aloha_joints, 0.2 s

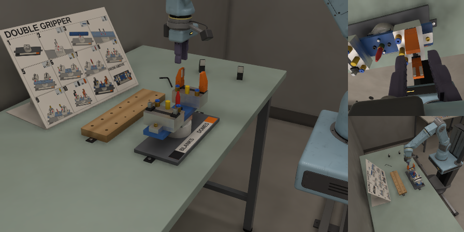R joints -24 32 -23 100 -1 60 -22, 567 67 199, 0 0 -100, -1 -100 0, 28. Torso joints 575. Base. Camera 97 1002 549, 41 -79 -45, -88 -47 2
[-0.417, 0.556, -0.405, 1.737, -0.014, 1.053, -0.376, 0.39, 0.575, 0.000, 0.000, 0.000]

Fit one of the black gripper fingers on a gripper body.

[-0.376, 0.531, -0.440, 1.740, -0.020, 1.087, -0.349, 0.39, 0.575, 0.000, 0.000, 0.000]
